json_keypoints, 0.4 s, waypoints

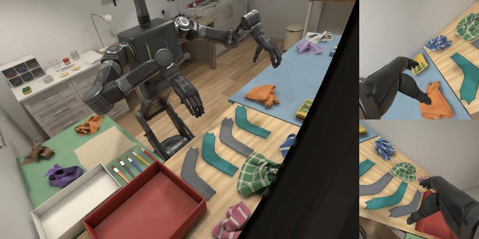R 479 -160 1097, -1 0 -100, 100 0 -1, 96, tips 15 -12 123, 21 106 124, 4 106 125, -13 107 122, -28 104 102. L 509 328 1087, 0 0 -100, -100 0 0, 96, tips 15 12 123, 21 -106 124, 4 -106 125, -13 -107 122, -28 -104 102. Base. Camera 1028 -586 1619, -65 42 -64, 65 74 -17
{"right": {"points": [480.0, -159.7, 1217.0, 421.2, -160.0, 1097.3, 537.2, -160.0, 1096.6], "thumb": [14.9, -12.0, 123.1], "index": [21.1, 105.6, 124.2], "middle": [3.9, 106.3, 125.3], "ring": [-12.6, 106.7, 121.6], "little": [-28.2, 104.4, 102.2]}, "left": {"points": [509.3, 328.1, 1207.3, 451.4, 327.9, 1087.3, 567.4, 328.0, 1087.4], "thumb": [15.1, 12.0, 123.1], "index": [21.1, -105.7, 124.2], "middle": [4.0, -106.2, 125.3], "ring": [-12.5, -106.9, 121.5], "little": [-28.1, -104.4, 102.2]}, "base": [0.0, 0.0, 0.000]}

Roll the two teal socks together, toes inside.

{"right": {"points": [479.0, -158.9, 1217.6, 420.5, -159.2, 1097.9, 536.5, -159.2, 1097.3]}, "left": {"points": [508.5, 328.9, 1207.6, 450.6, 328.7, 1087.5, 566.6, 328.9, 1087.7]}, "base": [53.3, -7.5, 0.033]}
